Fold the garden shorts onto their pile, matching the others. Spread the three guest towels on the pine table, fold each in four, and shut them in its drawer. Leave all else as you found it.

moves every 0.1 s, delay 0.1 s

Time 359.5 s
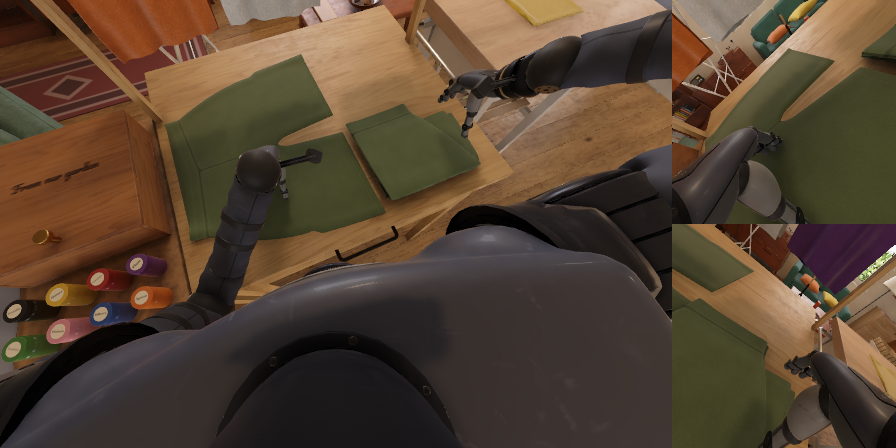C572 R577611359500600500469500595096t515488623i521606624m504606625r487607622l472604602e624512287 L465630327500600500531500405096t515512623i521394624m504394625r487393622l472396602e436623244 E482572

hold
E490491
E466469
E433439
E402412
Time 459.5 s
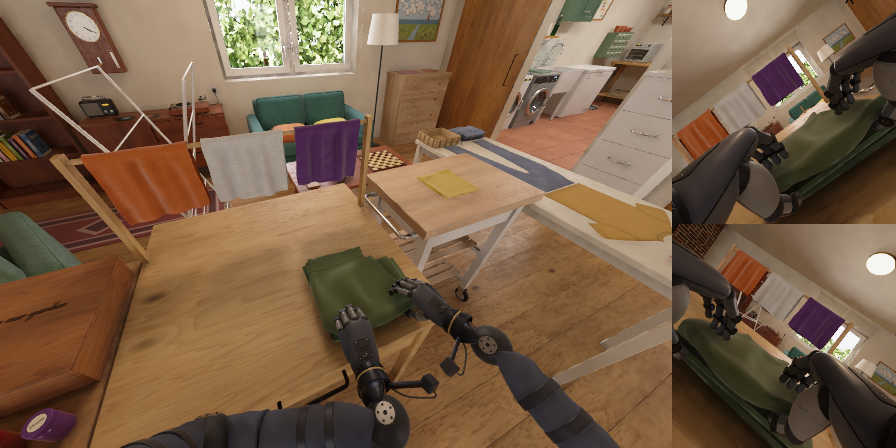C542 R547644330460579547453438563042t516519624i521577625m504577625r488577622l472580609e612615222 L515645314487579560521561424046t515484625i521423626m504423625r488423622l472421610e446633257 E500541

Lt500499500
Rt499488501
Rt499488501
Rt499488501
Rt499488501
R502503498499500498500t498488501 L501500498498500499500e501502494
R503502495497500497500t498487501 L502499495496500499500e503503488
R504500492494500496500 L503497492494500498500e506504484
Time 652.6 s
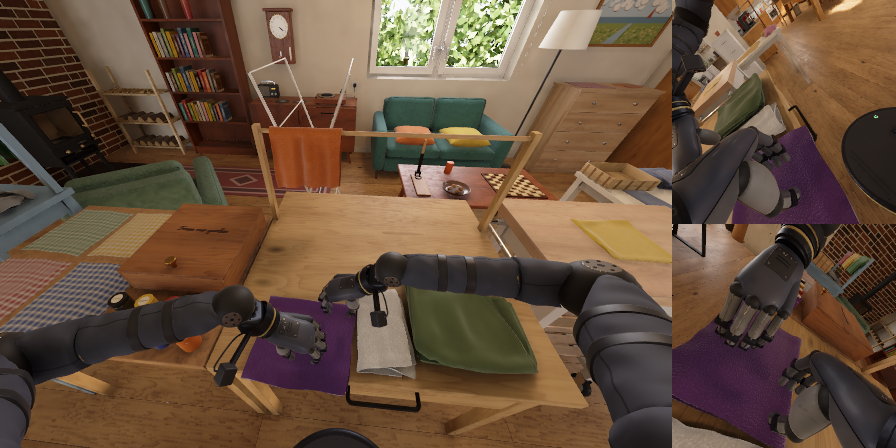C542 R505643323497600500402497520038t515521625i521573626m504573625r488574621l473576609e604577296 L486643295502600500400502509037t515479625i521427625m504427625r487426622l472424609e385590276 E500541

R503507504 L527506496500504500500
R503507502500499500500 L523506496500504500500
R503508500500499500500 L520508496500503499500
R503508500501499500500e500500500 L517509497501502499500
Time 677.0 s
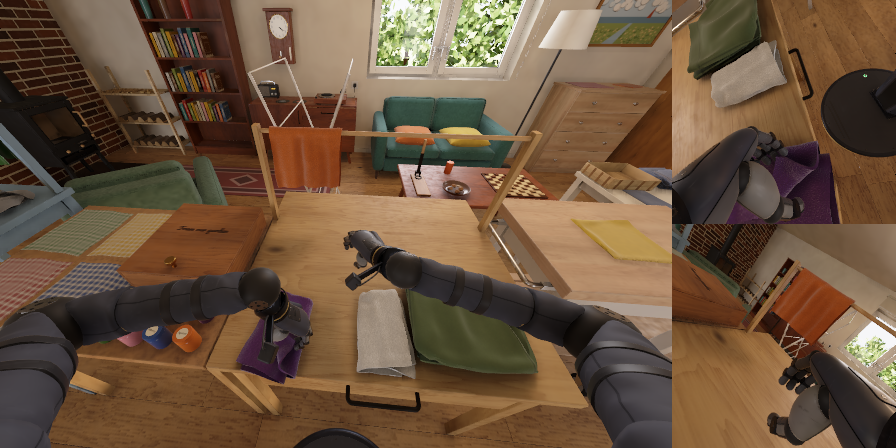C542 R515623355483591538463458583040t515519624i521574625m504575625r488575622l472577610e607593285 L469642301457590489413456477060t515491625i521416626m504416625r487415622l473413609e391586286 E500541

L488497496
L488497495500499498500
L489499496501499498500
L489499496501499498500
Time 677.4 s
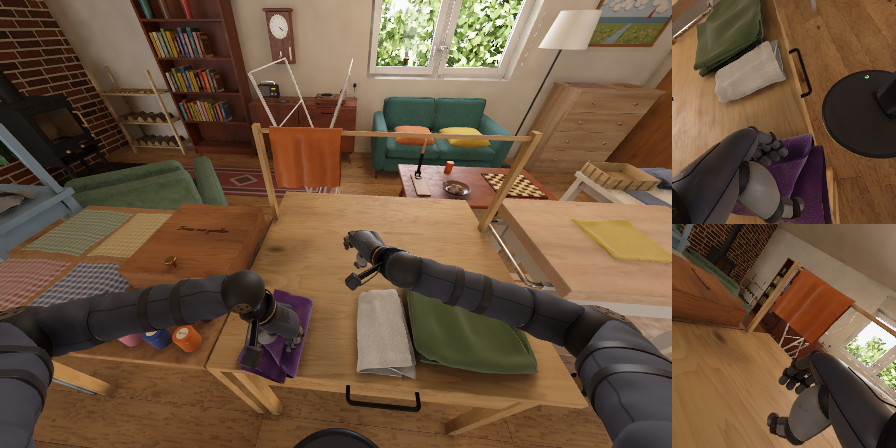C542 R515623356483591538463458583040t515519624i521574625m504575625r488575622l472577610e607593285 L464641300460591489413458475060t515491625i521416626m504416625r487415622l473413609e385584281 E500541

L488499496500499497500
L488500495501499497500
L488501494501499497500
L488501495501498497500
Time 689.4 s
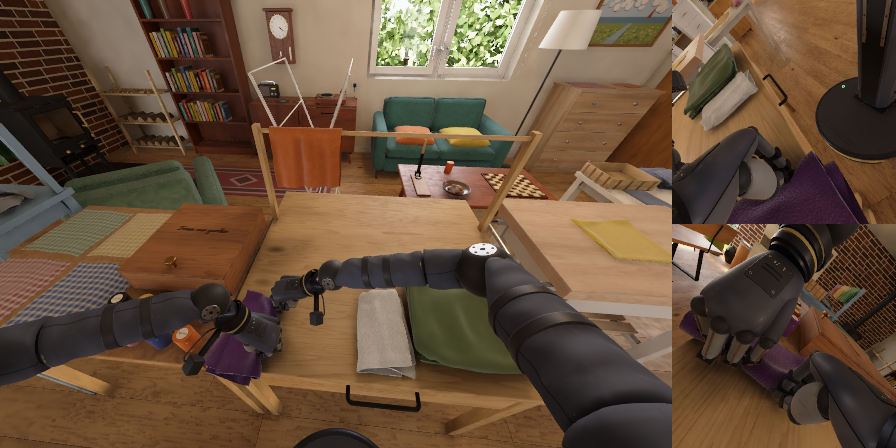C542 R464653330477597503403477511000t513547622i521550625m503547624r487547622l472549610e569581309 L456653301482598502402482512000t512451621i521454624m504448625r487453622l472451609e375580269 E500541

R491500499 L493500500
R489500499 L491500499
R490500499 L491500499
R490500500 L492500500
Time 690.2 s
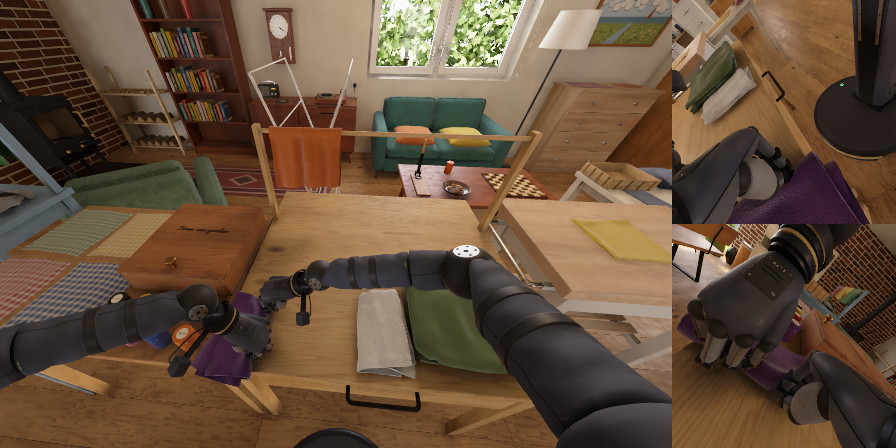C542 R456653329477597502403477510000t513547622i521550625m503547624r487547622l472549610e562582309 L450653300482598502402482510000t512451621i521454624m504448625r487453622l472451609e372577264 E500541

R491500499 L492500500
R495500500e495499500 L495500500
Re497498501
hold
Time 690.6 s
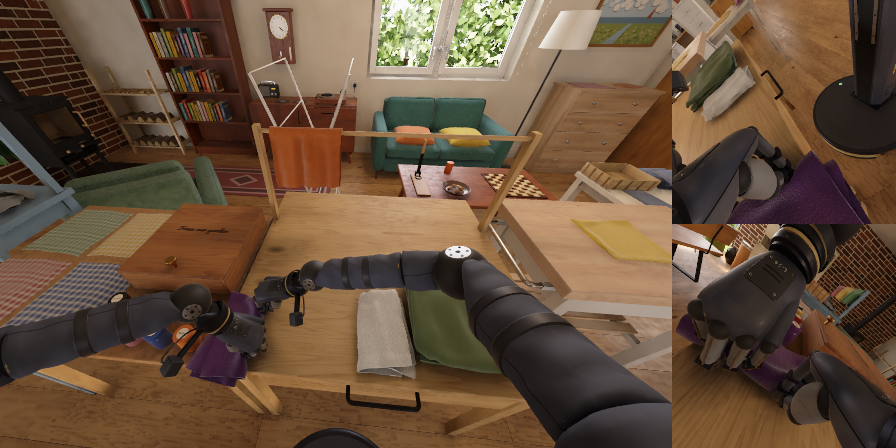C542 R452653329477597502403477510000t513547622i521550625m503547624r487547622l472549610e558582309 L447653300482598502402482510000t512451621i521454624m504448625r487453622l472451609e371576262 E500541

hold
L500500500500499500500
Rt506526485i498481491r500501500 L501500500t507476486i497517491
R502498500t504513493i499492496m502501499r499508501l499506501 L503499500t505489494i499506497m500501498r499493501l498493501
R504496501500500498500t502489501i500511500m500516502r499519501l498515501 L505497500t503513501i500487501m500489500r499480502l498483502
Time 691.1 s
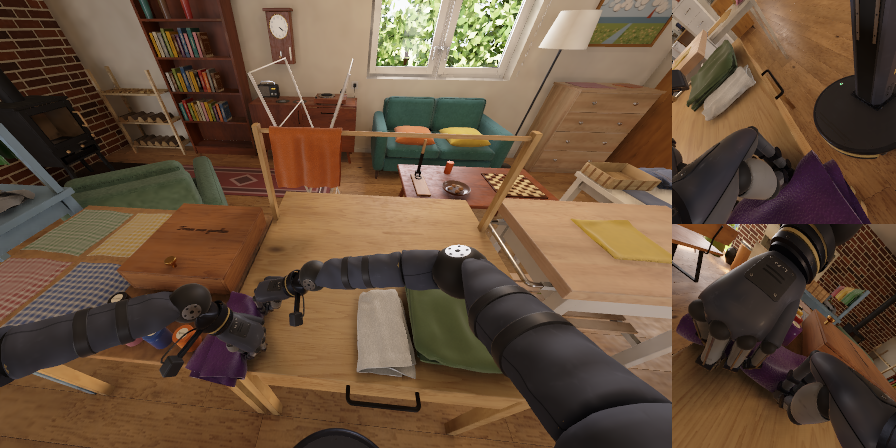C542 R453653329477597502403477510000t513547622i521551626m503547624r487547622l472550610e559582309 L447653300482598502402482509000t513451621i522454624m504448625r487452622l472451609e371576263 E500541

R508494501500501497500t502474503i501521500m501526501r500525500l500524500 L508495501500500499500t502526503i500474501m500479500r499473501l500476500
R510492501500502497500t501472503i501521500m500519501l500518499 L509493503500500498500t503528504i500476501m500481501r500481499
R512490502499503497500t500480502i500515500m501514500r501511499l501509499 L508491504500499497500t501521502i499483500m500487500r502490498
R514489504499505497500l501506499e508481505 L505491505500497496500t500510501l501494499
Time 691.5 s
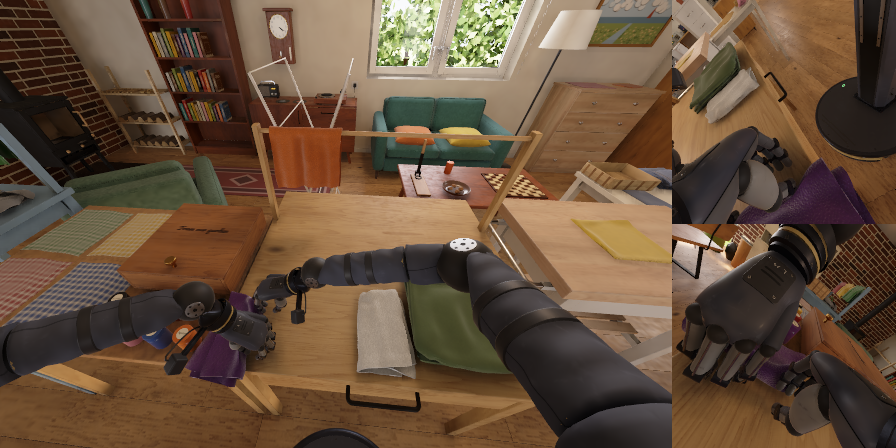C542 R456650330481598503403481512032t515524624i522571626m504570625r487572622l472572610e561576311 L451650301484599502402484509031t515474624i522429626m504428626r486427623l472427610e372576264 E500541

R516488505500507498500i499502500 L503490507500494495500
R518487505500509499500 L502489509501491494500i500499500r500499500
R520486507500510500500 L502488511501489494500
R522485509500510500500 L502487512501489494500
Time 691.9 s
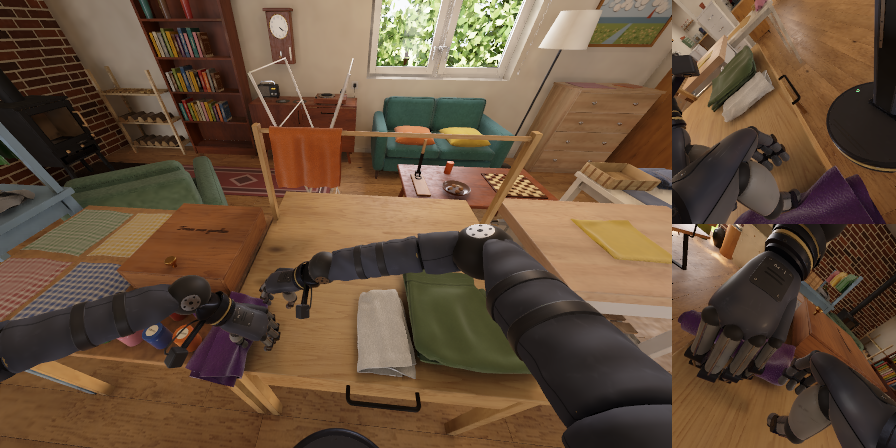C542 R464644332484599504404483523041t515519625i521574626m504574625r488574622l473576609e569571312 L453646305492600501400492499040t515481625i521426625m504425625r488425622l472423609e371574262 E500541

R524485511500510500500 L502485514501489493500
R525484513500510500500 L502485515501489493500
R526482514500510500500 L502484518501489494500
R528481515500511500500 L503482519501489494500
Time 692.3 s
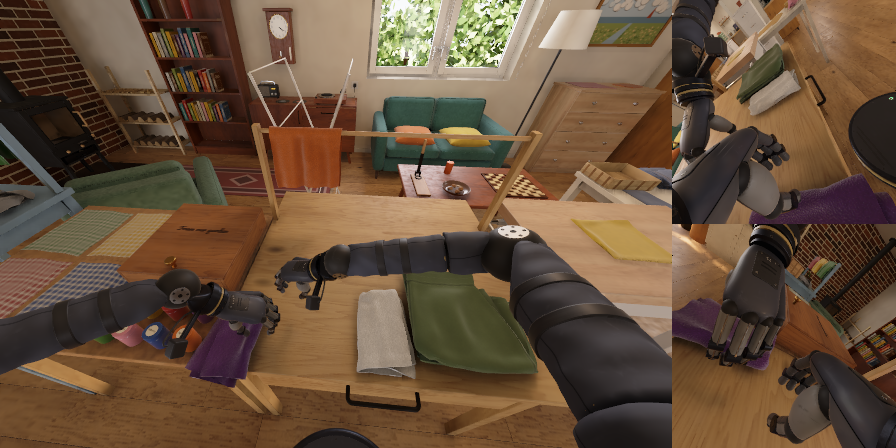C542 R474637337484599507409483538041t515519625i521575626m504574625r488575622l473577609e581570309 L454639311502600502402502481040t515481625i521426625m504425625r488425622l472423609e369572260 E500541

R531480517500511500500e525488494 L504481520501489493500
R531480517500509500500 L504482520501489493500
R526484514500507500500 L502485517501491495500
R518489510500506500500 L501489512501494497500
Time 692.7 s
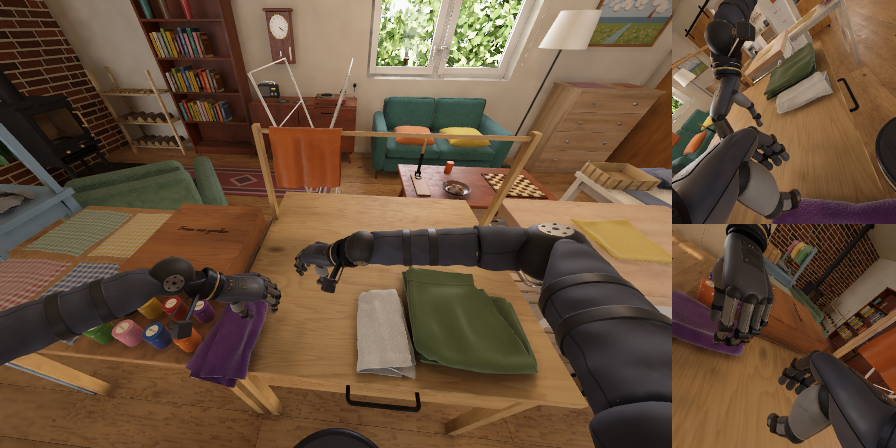C542 R488629344485598509416483551041t515519625i521575626m504574625r488575622l473577609e591566306 L455631320511599504407512466040t515481625i521426625m504425625r488425622l472423609e369571260 E500541

R509494506 L501494507
hold
hold
hold
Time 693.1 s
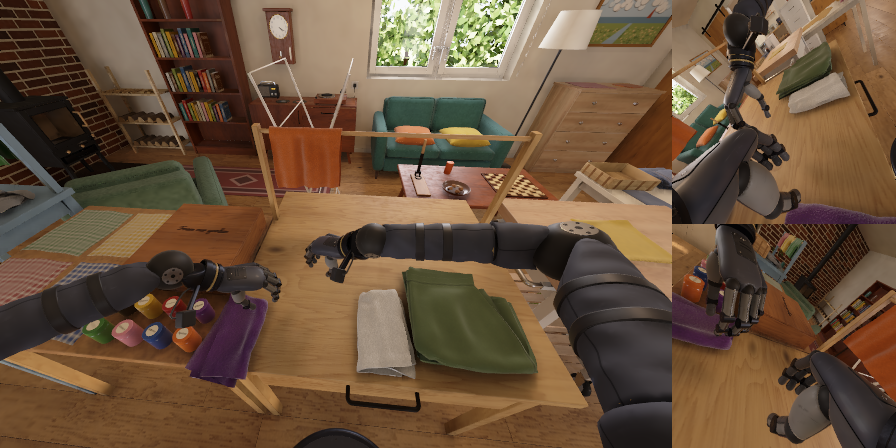C542 R491627347486598510418483555041t515519625i521575626m504574625r488575622l473577609e593565306 L456629323513599505408514462040t515481625i521426625m504425625r488425622l472423609e369571261 E500541

hold
hold
B505500503
B518500512
B531501522
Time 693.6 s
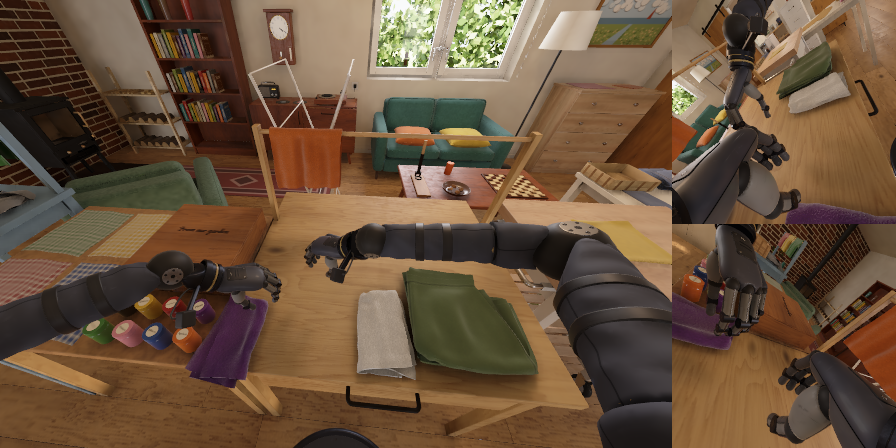C541 R491626347486598511418482554041t515519625i521574626m504574625r488575622l473577609e593565308 L456629323513599506408514462040t515481625i521426625m504425625r488425622l472423609e369572262 E500541

B535501527
R498503504 B529501522
B515500511
R501496494
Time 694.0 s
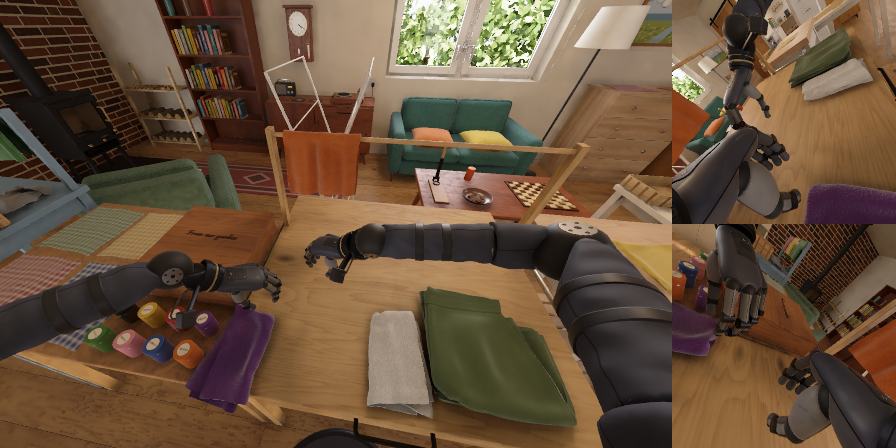C542 R491628345486599509418483555041t515519625i521575626m504574625r488575622l473577609e593565303 L456630321513599504408514462040t515481625i521426625m504425625r488425622l472423609e370571257 E500541

hold
hold
hold
hold
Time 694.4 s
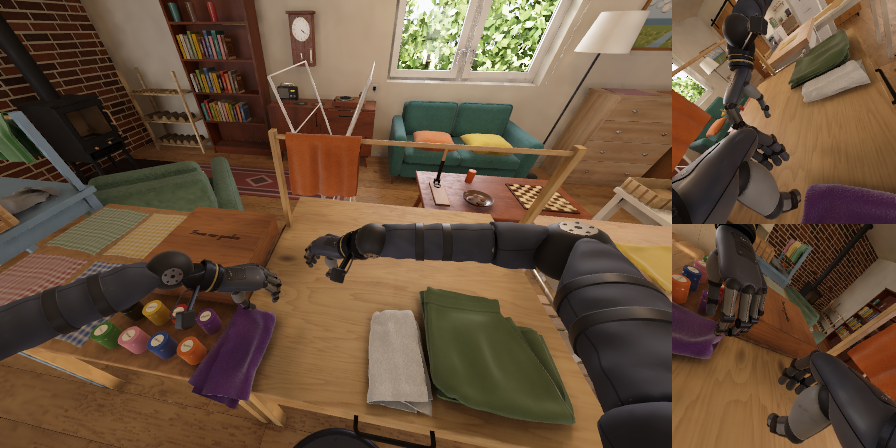C541 R491626347486598510418482554041t515519625i521575626m504574625r488575622l473577609e593565307 L456629323513599506408514462040t515481625i521426625m504425625r488425622l472423609e369571262 E500541

hold
hold
hold
hold
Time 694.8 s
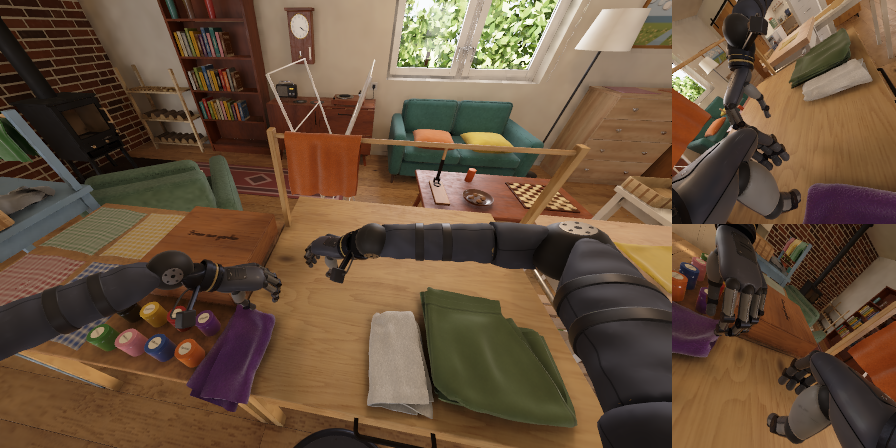C541 R491627347486598510418483554041t515519625i521575626m504574625r488575622l473577609e593565306 L456629323513599506408514462040t515481625i521426625m504425625r488425622l472423609e369571261 E500541

R502499502503502500500 L501498506503498500500
R505497503506505499500 L502495512506495500500
R508493504509507499500 L503491517510491499500
R510491504512509499500 L504489520513489499500
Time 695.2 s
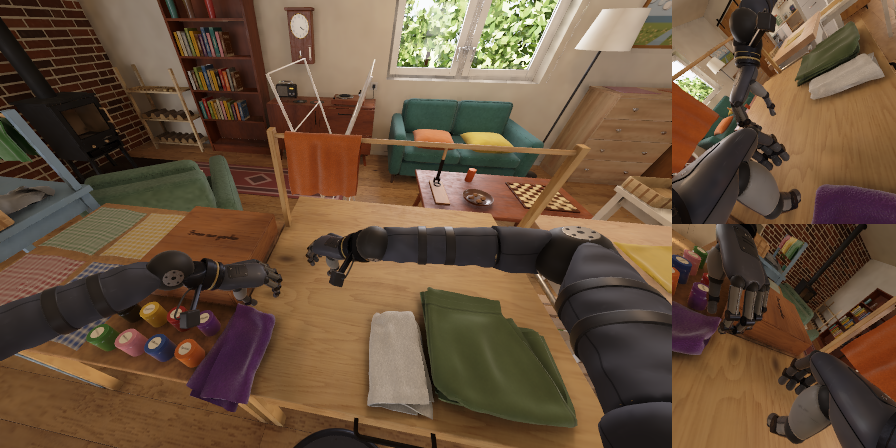C542 R493625348488597519421479558041t515519625i521575626m504574625r488575622l473577609e595568304 L457627328512598515412518457040t515481625i521426625m504425625r488425622l472423609e369571260 E500541

R511491505514511499500 L504489522514489499500
R510492506514511499500 L504490523514488499500
R509492507513510499500 L504490522514488499500
R509492507513510499500 L504490522514488499500
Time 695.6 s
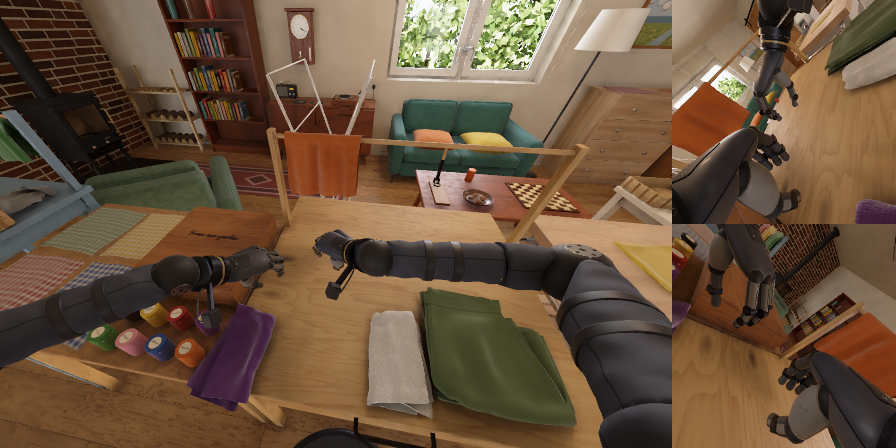C542 R498621351494592540431467565041t515519625i521575626m504574625r488575622l473577609e597575301 L458622338509592537421529447040t515481625i521426625m504425625r488425622l472423609e371575261 E500541

R509493507514511499500e498511498 L504490521514488499500
R508493507514511499500e495511499 L505491521514488500500
R508493507513510498500 L504492521515488500500
R508494507513510498500 L504492521515488499500
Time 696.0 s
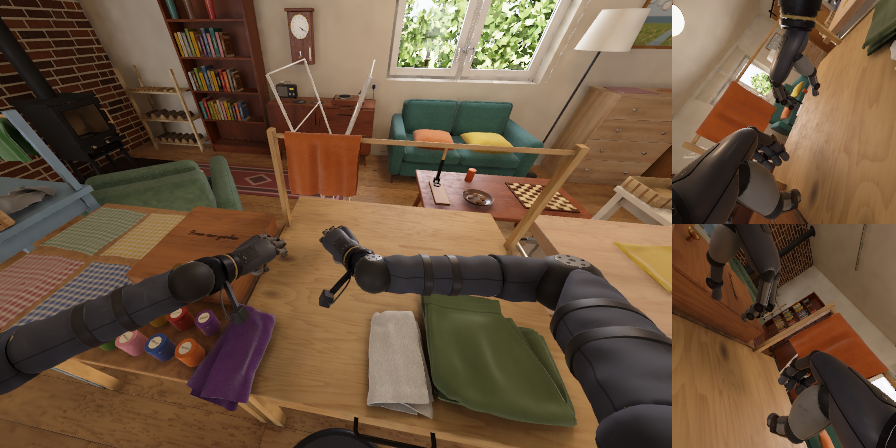C542 R502617355504582558441455567041t515519625i521575626m504574625r488575622l473577609e596580300 L460618348502582557431542441040t515481625i521426625m504425625r488425622l472423609e375587262 E500541

R507494507514510499500 L504492520514488499500
R506495508514510499500 L504492519514488500500
R506496509513511498500 L504493518515489500500
R505496508513511498500 L505494518515489500500e526531502
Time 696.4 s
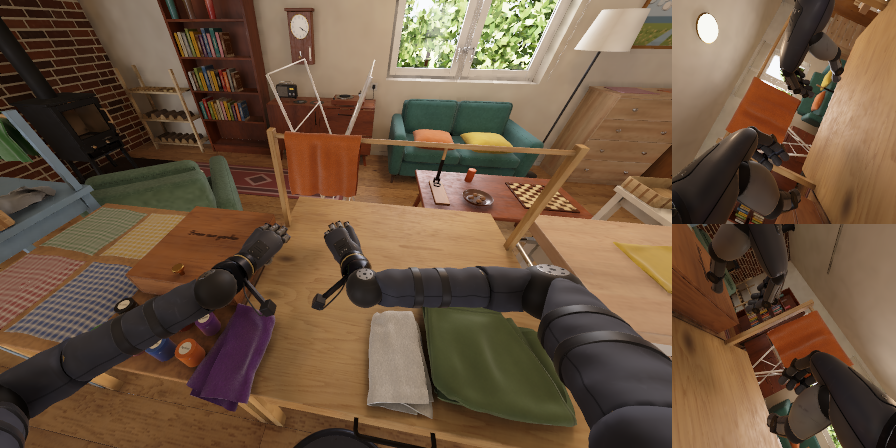C542 R506614359516568572451443565041t515519625i521575626m504574625r488575622l473577609e591586300 L462614358492569572443556440040t515481625i521426625m504425625r488425622l472423609e385601263 E500541

R504496509513510499500 L505495518514488499500e528530503
R504497509513510499500e484507503 L504495517514488499500
R503497509512509497500 L504496516513490502500
R502497509510507493500 L505496515511492505500
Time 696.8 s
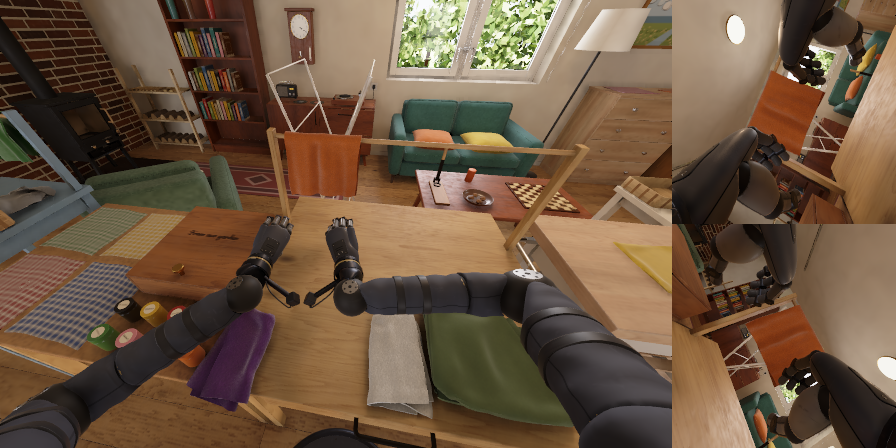C542 R508612363529552580458432560041t515519625i521575626m504574625r488575622l473577609e584589301 L463611366479553582453568444040t515481625i521426625m504425625r488425622l472423609e397613264 E500541

R502497511505504488500 L504495515507495511500
R502497512501502484500 L504495515503498516500
R503497512500500482500 L504496515501500518500
R502497511500499482500e497485508 L505496514500501518500
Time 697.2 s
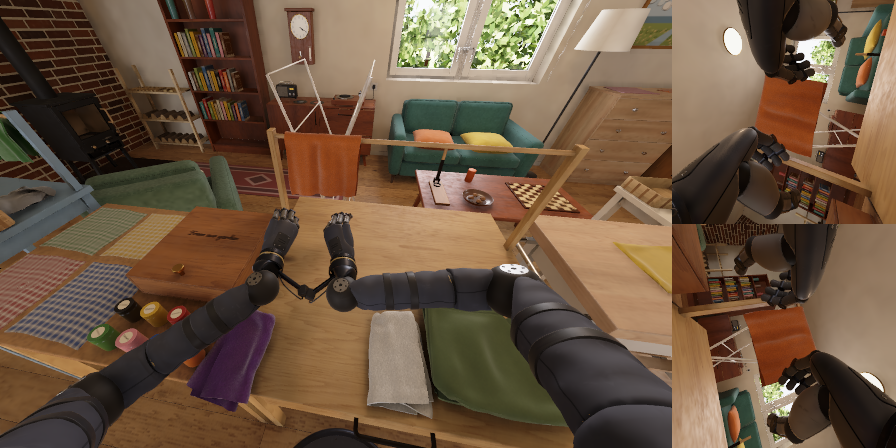C542 R510611369542541581446440558041t515519625i521575626m504574625r488575622l473577609e581587304 L465609372465541584441561447040t515481625i521426625m504425625r488425622l472423609e402613271 E500541

R502497511499500482500 L504496514500500518500
R502497512499500482500 L504496513501500518500
R503498512499500482500 L504497513501500518500
R503498511499500482500 L503497513500500518500
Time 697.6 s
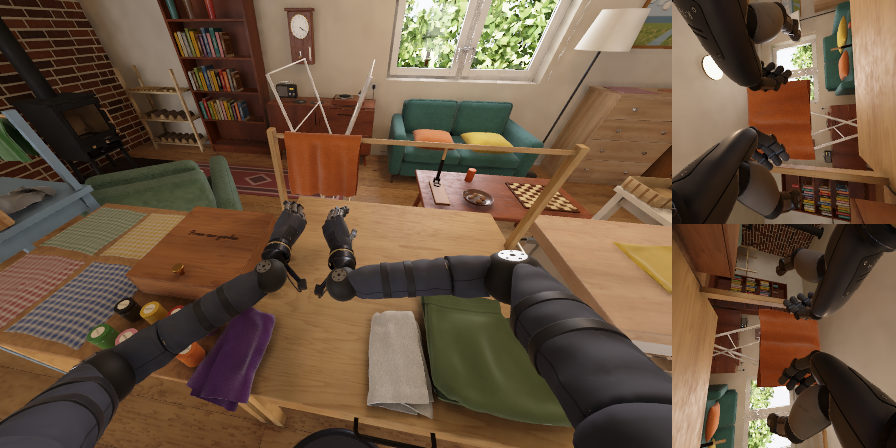C542 R511609374552528581431458559041t515519625i521575626m504574625r488575622l473577609e579581307 L466607378455529585427543447040t515481625i521426625m504425625r488425622l472423609e404609278 E500541

R503498511499500482500 L503497512500501518500e501487516
R503498512499500482500e494486506 L503498511501501518500e501487515
R502499512499500482500e495487505 L502499511501500518500
R502500511499500483500e495489504 L503499511500500518500
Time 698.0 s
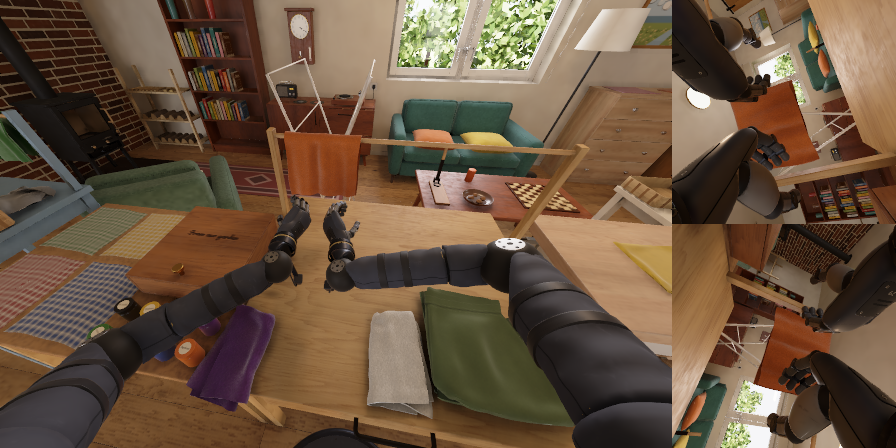C542 R513608379558514580422479560041t515519625i521575626m504574625r488575622l473577609e577576309 L467606384450514585418521448040t515481625i521426625m504425625r488425622l472423609e406604284 E500541

R503500510499500483500e494489504 L503499512500500518500
R503500511500500482500 L502499512501500518500
R503500511500499482500 L502500511501500518500
R502501510499499482500 L502501510500501517500
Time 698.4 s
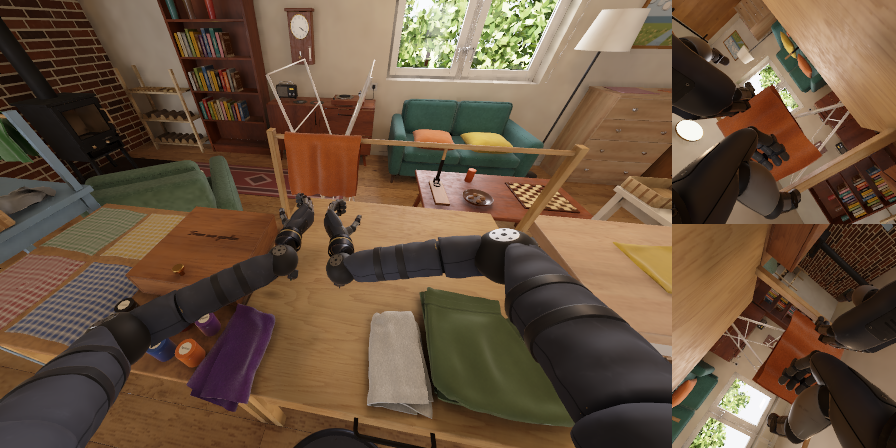C542 R514608383560500580420499560041t515519625i521575626m504574625r488575622l473577609e574573310 L468605388448500585415501448040t515481625i521426625m504425625r488425622l472423609e407601288 E500541

R502501509499500482500 L502502511500501517500
R502502509499500482500 L502503511500501518500
R502503510499499483500e493491503 L501504511500501518500
R502504510498499483500 L501504511500500518500
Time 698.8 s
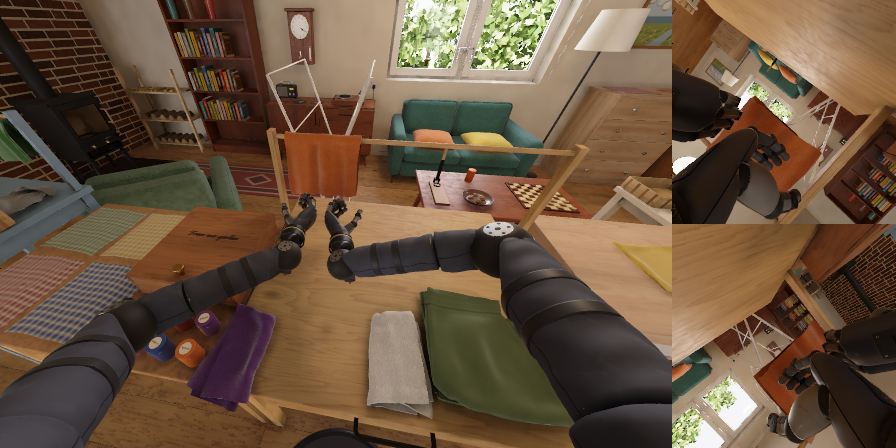C542 R515608388556484581423525559041t515519625i521575626m504574625r488575622l473577609e571569312 L469606394451484586418475448040t515481625i521426625m504425625r488425622l472423609e410597293 E500541

R502503509499499482500e495499501 L501505510500500518500
R502504509499500482500e498504499 L501505510501501518500
R502505509499500482500e495503500 L500506510500501518500
R501505509499499482500e495506500 L500507510500501517500
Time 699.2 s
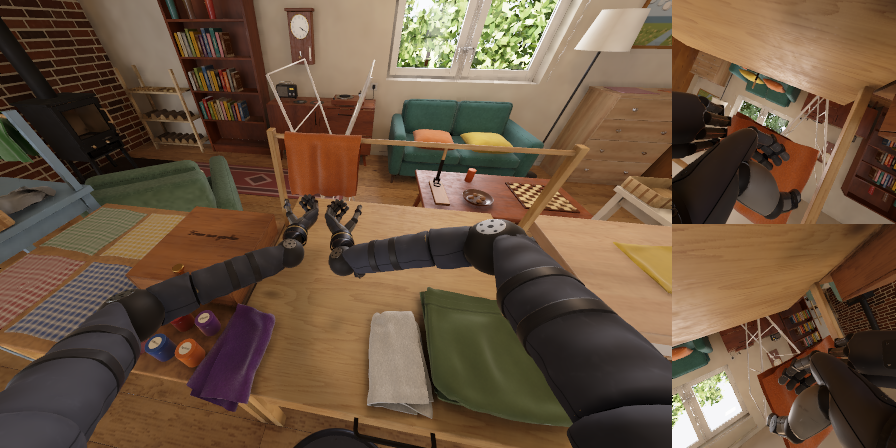C542 R515609393550470582433546558041t515519625i521575626m504574625r488575622l473577609e568569312 L469607399458470586428454449040t515481625i521426625m504425625r488425622l472423609e412594297 E500541

R501505509499499482500e497508499 L500508510500501517500
R502506508498499482500e496504500 L500508510500501518500
R502505508498499482500e496504500 L499507509500500518500
R501505508499499483500e497507499 L499507508500500518500
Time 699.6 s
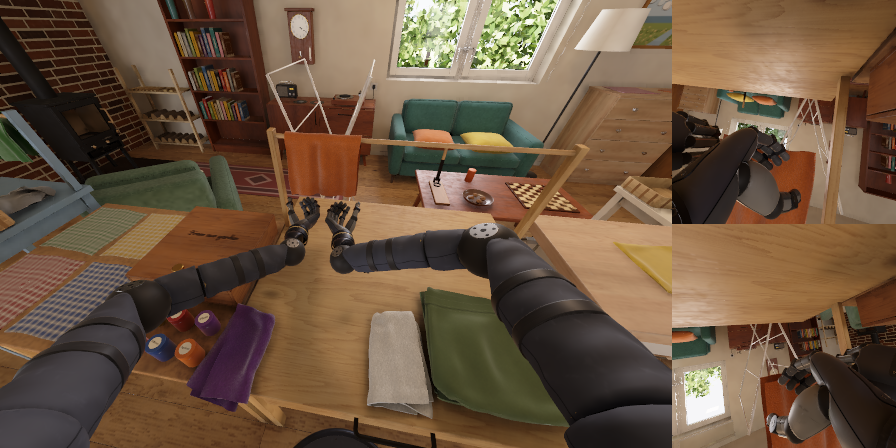C542 R516611397539460583448564556041t515519625i521575626m504574625r488575622l473577609e567571312 L470610403468460586443436449040t515481625i521426625m504425625r488425622l472423609e415592300 E500541

R500506507499499483500e496506499 L499508508500501518500
R501505507499499482500e495505500 L499508508500501518500
R501505507499499482500e497506499 L498507507499501518500
R501506506498499482500e497505499 L498508506499501518500
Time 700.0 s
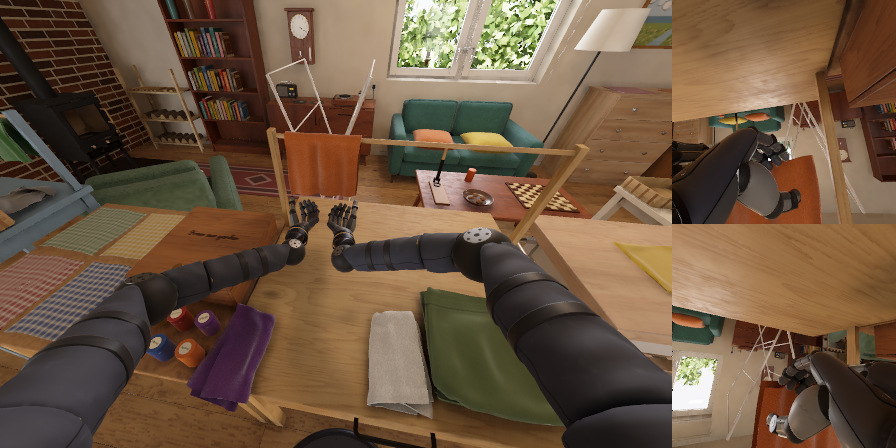C542 R515613400525452584466577554041t515519625i521575626m504574625r488575622l473577609e565574311 L470614406482453586462423449040t515481625i521426625m504425625r488425622l472423609e418590302 E500541

R501507506498499482500e496505499 L497509507499501517500
R500508506498499482500e495507499 L497510506499501517500
R499508506498499483500e494507499 L497511505499501518500
R499508505499499483500e495507498 L497510505499501517500
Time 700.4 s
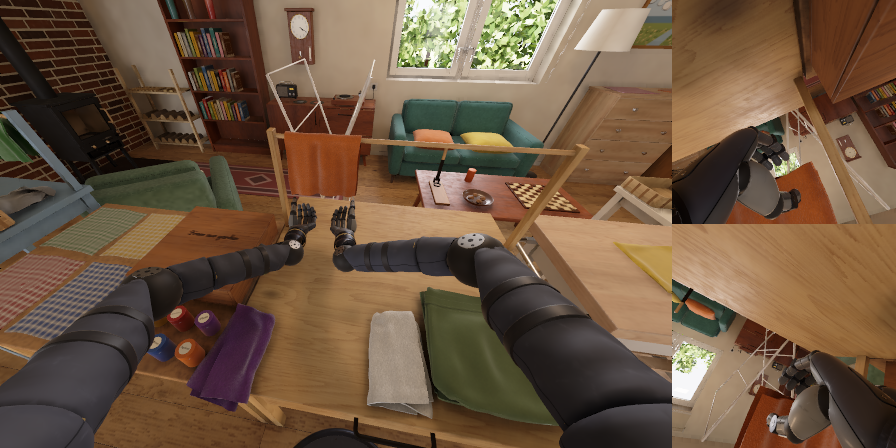C542 R515617403511450586488585551041t515519625i521575626m504574625r488575622l473577609e563577311 L469618409497450587484415451040t515481625i521426625m504425625r488425622l472423609e420588303 E500541

R500507504499500486500e496507498 L497508505499501514500
R501505503499500490500e497505499 L498506503499501510500
Re500502499 L499503501499500505500
hold
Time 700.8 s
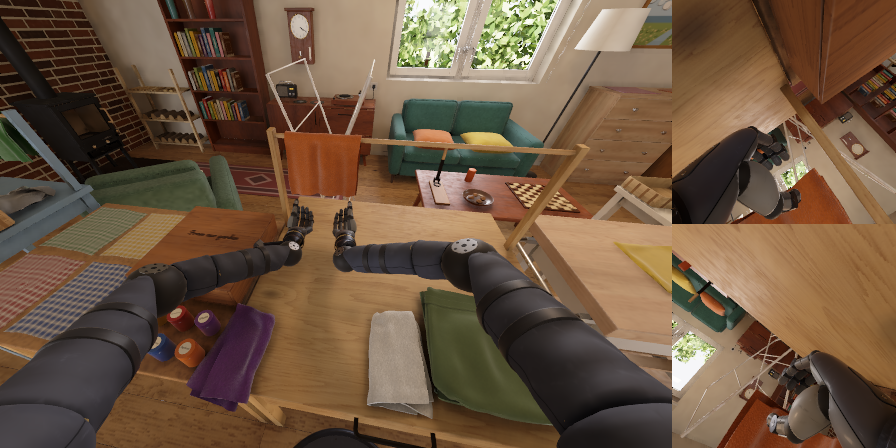C542 R515619404502450587501587550041t515519625i521575626m504574625r488575622l473577609e562579310 L468621411505451587497413452040t515481625i521426625m504425625r488425622l472423609e421587304 E500541

R500500499500500500500 L500500500500500500500
hold
hold
R498496504502502500500 L500498503503502500500
R497492507505503500500 L499495507506503499500
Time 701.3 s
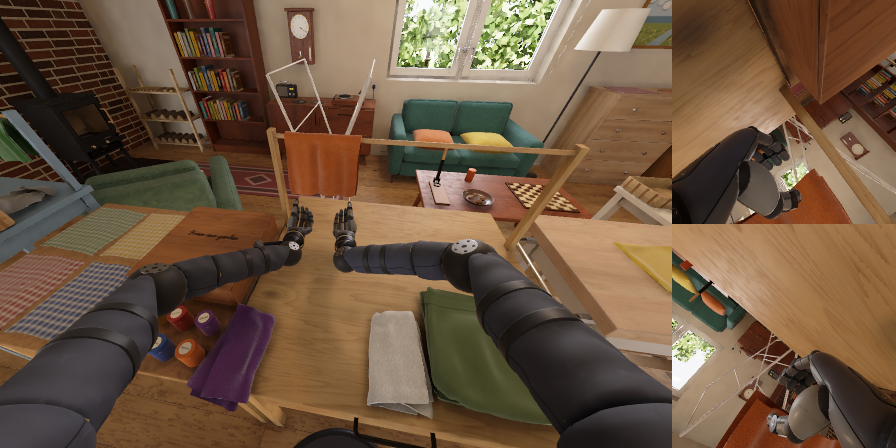C542 R515619404503450586502586550041t515519625i521575626m504574625r488575622l473577609e561579310 L468621411506451587497413451040t515481625i521426625m504425625r488425622l472423609e422588304 E500541

R497492508506503500500 L498495509506503499500
R498493508505504499500 L499496509506504500500
R498494507504503499500 L500495508505503500500
R499494506503502500500 L500495507503502500500
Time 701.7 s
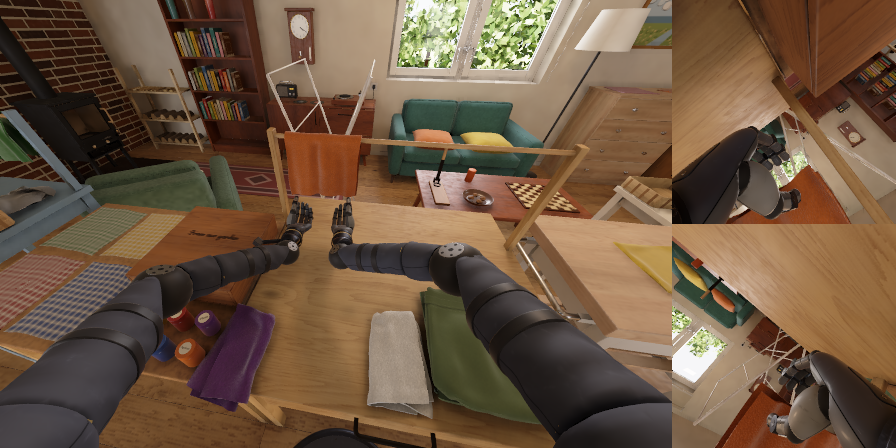C542 R513615408507443582505582557041t515519625i521575626m504574625r488575622l473577609e554581309 L468618415510443582493418443040t515481625i521426625m504425625r488425622l472423609e425589305 E500541

R500495506 L500494508
R499496506 L500495508
R500496506 L500495507
R500496506 L500495507
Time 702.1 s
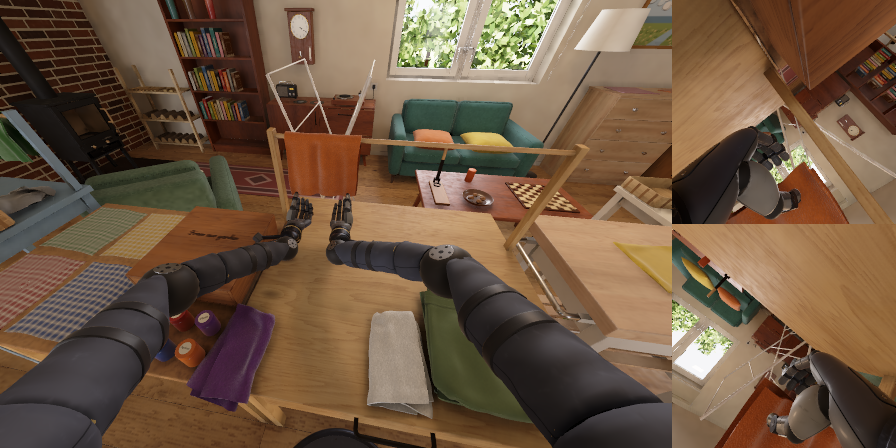C542 R513613410508441581506581558041t515519625i521575626m504574625r488575622l473577609e552581309 L468616418511441580493419442040t515481625i521426625m504425625r488425622l472423609e427588305 E500541

R500496506e499503499 L501496506
R500497505e500505498 L501497505
R501497503 L501496503
R500496502 L501495502
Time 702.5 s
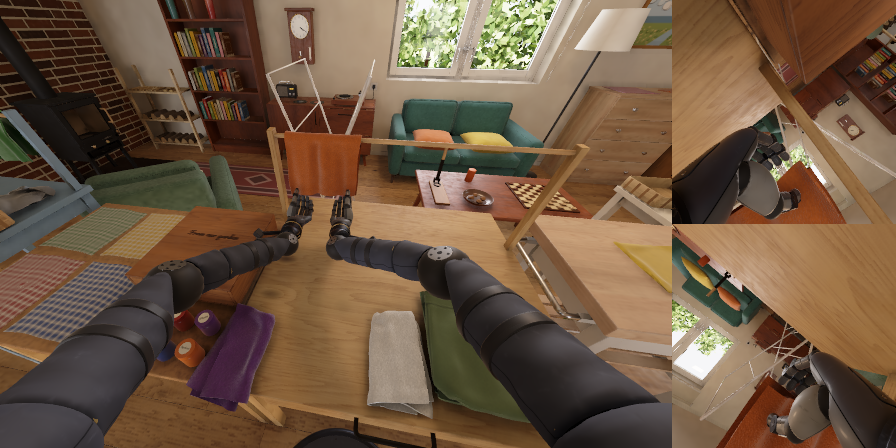C542 R513611413508441581506581558041t515519625i521575626m504574625r488575622l473577609e551582309 L468614421511442580493419442040t515481625i521426625m504425625r488425622l472423609e429587306 E500541

R500495501 L500494500
R500494500 L500493500
R500492499 L500493500
R500492500 L500493500
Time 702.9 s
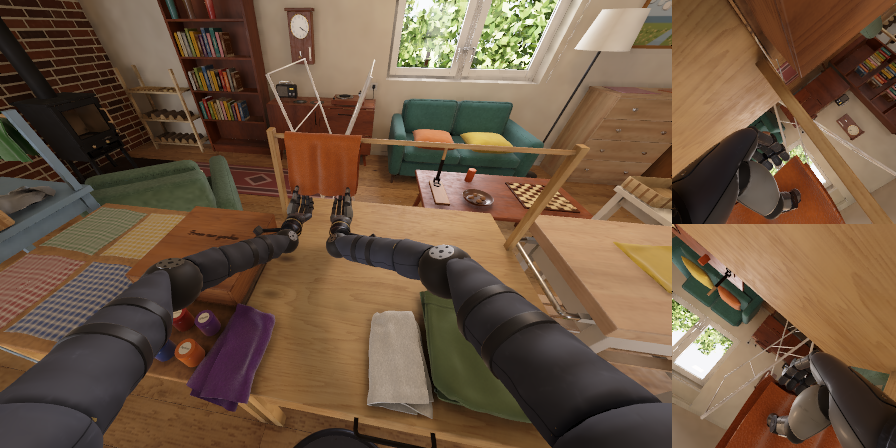C542 R513609413508441581506581558041t515519625i521575626m504574625r488575622l473577609e553581310 L469612421511442580493419442040t515481625i521426625m504425625r488425622l472423609e428586307 E500541

hold
hold
hold
hold
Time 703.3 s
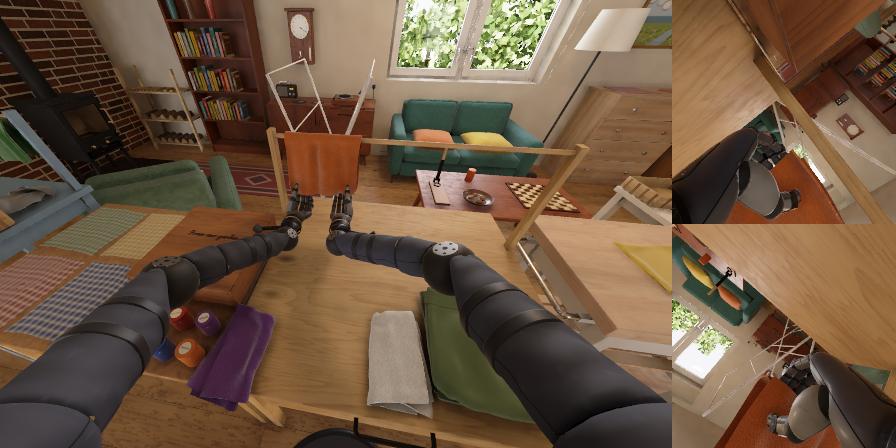C542 R513608413508441581506581558041t515519625i521575626m504574625r488575622l473577609e553580310 L469610421511442580493419442040t515481625i521426625m504425625r488425622l472423609e427585307 E500541

R500499499
hold
hold
R500500500
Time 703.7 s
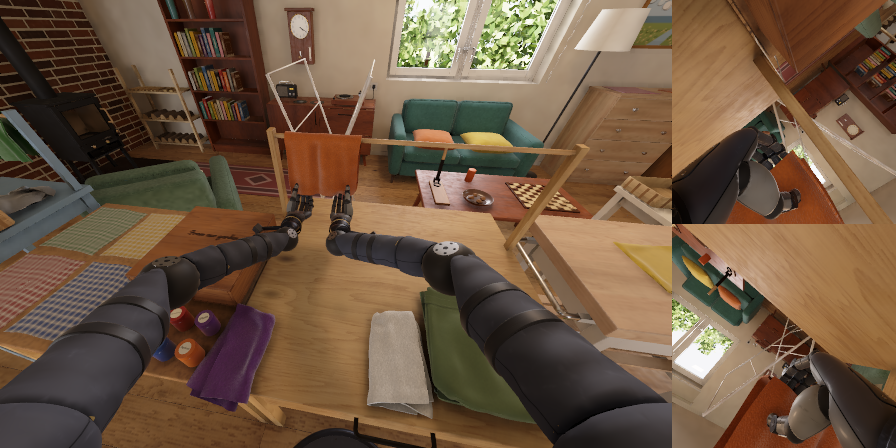C542 R513607413508441581506581558041t515519625i521575626m504574625r488575622l473577609e553580310 L469610421511442580493419442040t515481625i521426625m504425625r488425622l472423609e427585307 E500541

hold
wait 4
Rt500502500i500498500m500499500r500499500l500499500 Lt500498500r500501500l500502500
R500501499t500507500i500494500m500495500r500495500l500495500 L500499499t500494500i500504500m500505500r500505500l500506500
R500502497 Lt500494500
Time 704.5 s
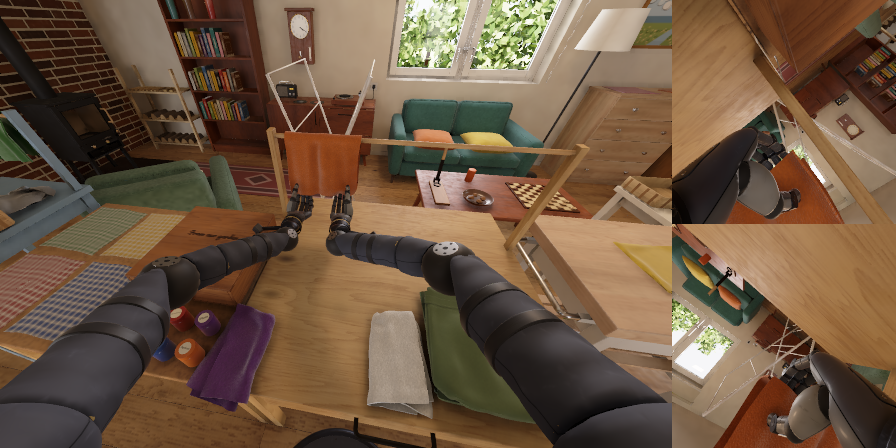C542 R513608413508441581506581558037t515521625i521572626m504573625r488573622l473575609e553580310 L469610421511442580493419442038t515479625i521426625m504426625r488426622l472425609e427585307 E500541

R500503497t500506500i500494500m500495500r500495500l500495500 L499499499t500494500i500504500m500505500r500505500l500506500
R500502497t500505500i500494500m500495500r500495500l500495500 L499500498t500495500i500504500m500505500r500505500l500505500
R499500497t500505500i500494500m500495500r500495500l500495500 Lt500495500i500504500m500505500r500505500l500505500
R499499497t500505500i500494500m500495500r500495500l500495500 L500500498t500495500i500504500m500505500r500505500l500505500
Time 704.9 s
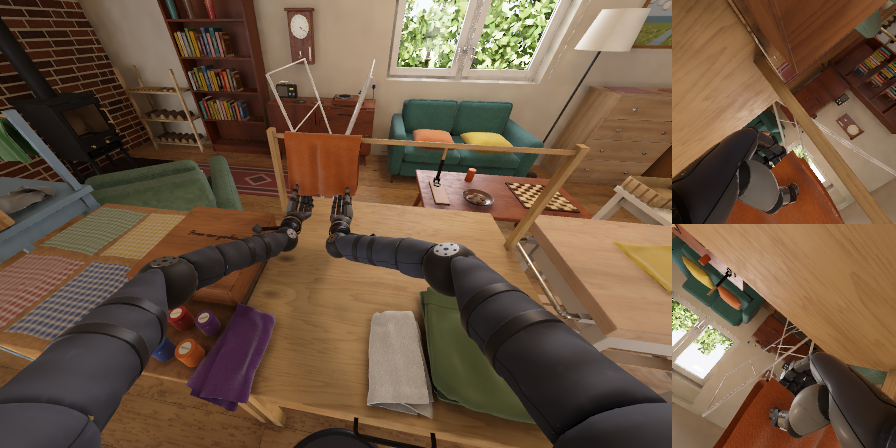C542 R513609412508441581506581558022t515528625i521565626m504566626r488566622l473568609e554580310 L469610420511442580493419442024t515472625i521432625m504433625r488433622l472432609e426585307 E500541

R500498498t500505500i500494500m500495500r500495500l500495500 L500500498t500495500i500504500m500505500r500505500l500505500
R500497499t500505500i500494500m500495500r500495500l500495500 Lt500495500i500504500m500505500r500505500l501505500
Rt500505500i500493500m500494500r500495500l500495500 Lt500495500i500504500m500505500r500505500l501505500
R500499500t500505500i500493500m500494500r500494500l500495500 Lt500495500i500505500m500505500r500505500l500505500
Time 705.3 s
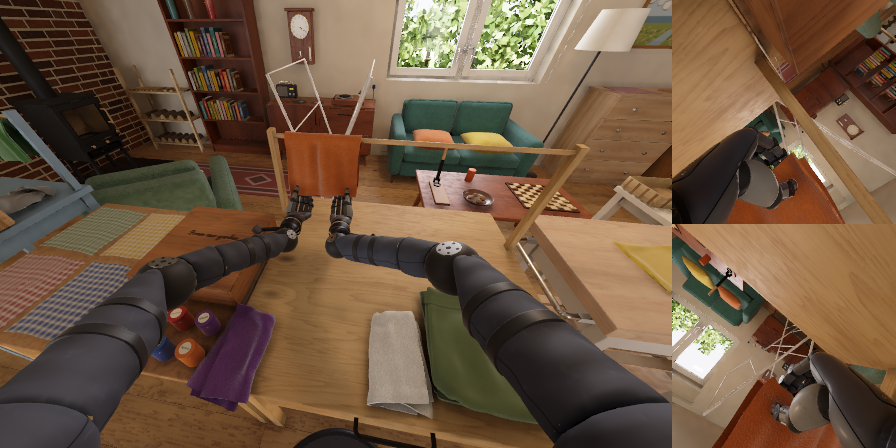C542 R513608411508441581506581558010t515534625i521557626m504560626r488560622l473562609e554580310 L469610420511442580493419442013t515466625i521437625m504439625r488439622l473438609e426585307 E500541

Rt500505500i500493500m500494500r500494500l500495500 Lt500495500i500505500m500505500r500505500l500504500
R500499500t500506500i500493499m500494500r500494500l500495500 Lt500495500i500505500m500505500r500506500l500504500
Rt500506499i500493498m500494499r500494500l500495500 L500499499t500495500i500505500m500505500r500506500l500505500
Rt500508499m500494499r500494500l500495500 Lt500494500i500505500m500505500r500506500
